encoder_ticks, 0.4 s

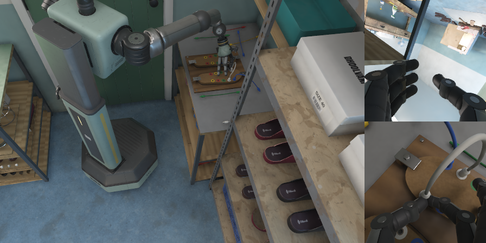R joints 90 19 -137 48 -80 6 -56, 599 -459 828, -16 -56 -81, -99 10 13, 0, tips 0 -6 139, 23 78 145, 0 9 144, -23 89 140. L joints 36 27 -138 66 -68 43 -126, -81 306 651, -99 -9 -6, 11 -95 -30, 22, tips 0 21 145, 23 -19 147, 0 -19 147, -23 -19 147. Torso joints 727. Base. Camera -576 -866 2089, 46 28 -84, 57 -82 4
3067,2270,489,2598,1141,2116,1412,0,0,-6,139,23,78,145,0,9,144,-23,89,140,2457,2350,478,2803,1272,2539,614,22,0,21,145,23,-19,147,0,-19,147,-23,-19,147,727,0,0,2048

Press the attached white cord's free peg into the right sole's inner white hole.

3055,2259,487,2574,1152,2124,1403,0,0,21,121,23,78,145,0,-39,101,-23,89,140,2459,2351,478,2805,1270,2540,614,22,0,21,145,23,-18,147,0,-18,147,-23,-18,147,726,0,0,2048
